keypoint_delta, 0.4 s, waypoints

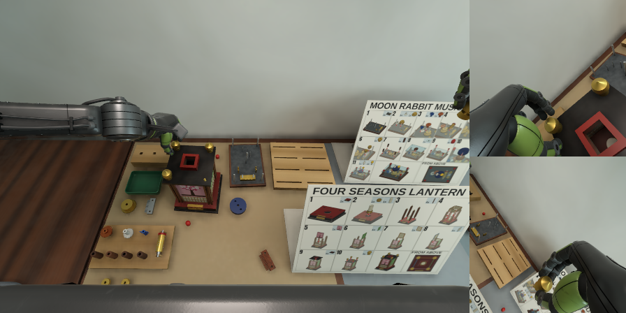R 395 224 258, 0 100 0, -40 0 92, 18, tips 15 28 124, 24 61 126, 6 61 126, -10 43 56, -22 42 51. L -178 465 369, -1 100 1, -17 1 -99, 37, tips 15 -21 124, 24 -72 126, 7 -73 125, -10 -40 66, -21 -39 60. Base. Head 0 55. Camera 680, 0 82 57, 100 0 0

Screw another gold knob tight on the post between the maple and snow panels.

R501500500493500514505501487t501510498i499496498m500494498r500500500l501499501 L501500501547500513455500488t500500500r500500499l501500499 B500500500 E499499
